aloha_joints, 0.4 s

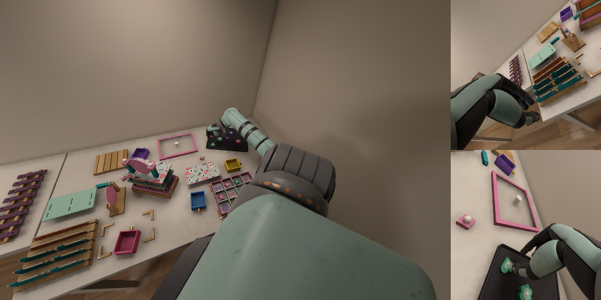R joints 2 45 21 81 83 -76 -12, 409 -557 55, 0 0 -100, 99 14 0, 9, tips 12 24 104, 13 55 105, 6 37 62. L joints 20 15 8 128 80 -136 44, 423 238 195, 0 0 -100, -93 38 0, 14, tips 13 -26 105, 17 -52 106, 3 -52 106. Torso joints 309. Base. Head -59 46. Camera 65 -70 637, 31 -59 -75, -85 -52 5
[0.343, 0.262, 0.147, 2.235, 1.393, -2.380, 0.776, 0.17, 0.013, -0.026, 0.105, 0.017, -0.052, 0.106, 0.003, -0.052, 0.106, 0.033, 0.788, 0.369, 1.410, 1.444, -1.320, -0.201, 0.12, 0.012, 0.024, 0.104, 0.013, 0.055, 0.105, 0.006, 0.037, 0.062, 0.309, 0.000, 0.000, 0.000, -1.024, 0.810]

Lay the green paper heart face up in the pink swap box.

[0.344, 0.262, 0.147, 2.235, 1.393, -2.380, 0.776, 0.17, 0.013, -0.026, 0.105, 0.017, -0.053, 0.106, 0.003, -0.052, 0.106, 0.044, 0.750, 0.356, 1.346, 1.415, -1.263, -0.280, 0.12, 0.013, 0.024, 0.104, 0.013, 0.055, 0.105, 0.006, 0.037, 0.062, 0.309, 0.000, 0.000, 0.000, -1.023, 0.810]
